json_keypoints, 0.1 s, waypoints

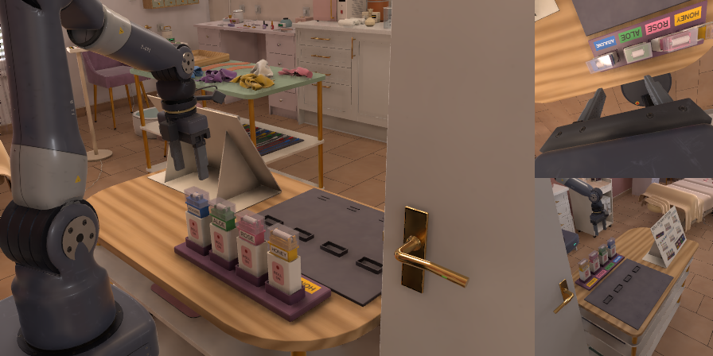R 415 91 244, 7 0 -100, -8 -100 0, 72. Base. Camera -258 -742 647, 68 63 -38, 66 -75 -5
{"arm": {"points": [406.0, 91.8, 363.4, 418.6, 137.3, 243.8, 411.3, 45.4, 243.6]}, "base": [0.0, 0.0, 0.000]}

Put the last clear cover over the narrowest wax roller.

{"arm": {"points": [403.8, 80.3, 368.0, 411.5, 125.9, 248.0, 403.9, 34.1, 248.0]}, "base": [0.6, 0.4, 0.000]}
